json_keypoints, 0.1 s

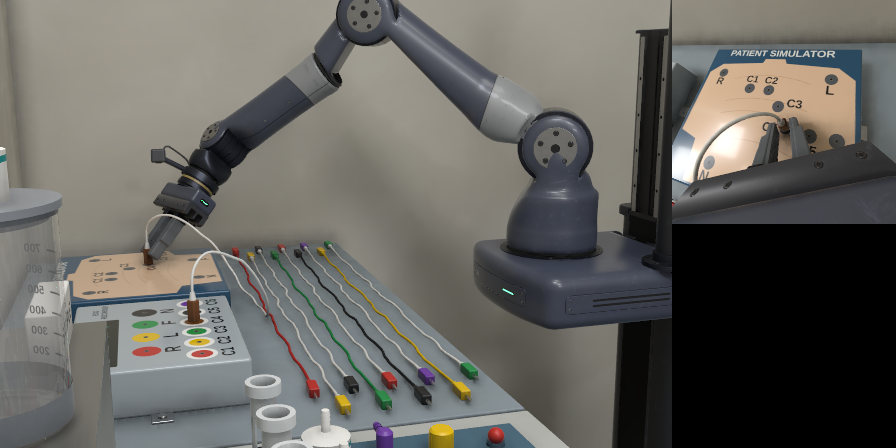R 696 -192 924, 61 28 -74, 42 -91 0, 18. Base. Camera 718 1206 1237, -23 -95 -20, -97 24 -2
{"arm": {"points": [623.1, -225.7, 1013.1, 687.9, -174.7, 923.9, 703.9, -209.0, 924.0]}, "base": [0.0, 0.0, 0.000]}

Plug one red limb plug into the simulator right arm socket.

{"arm": {"points": [614.9, -229.8, 1023.0, 678.2, -175.2, 933.9, 697.5, -216.7, 933.9]}, "base": [0.0, 0.1, 0.001]}
